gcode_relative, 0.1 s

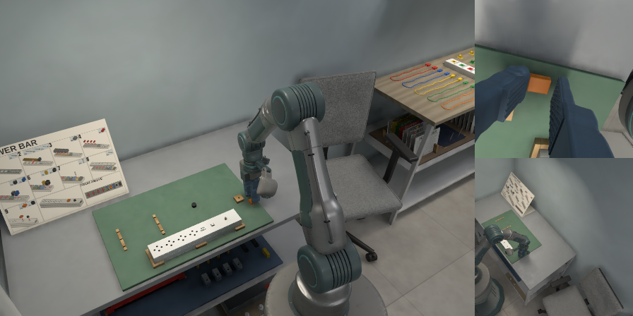R 467 -112 844, -17 2 -99, -98 10 17, 26. Base. Camera -285 532 1862, 62 -46 -64, -59 -81 1

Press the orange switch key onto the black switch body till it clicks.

G91 G1 X0.3 Y0.2 Z-1.1
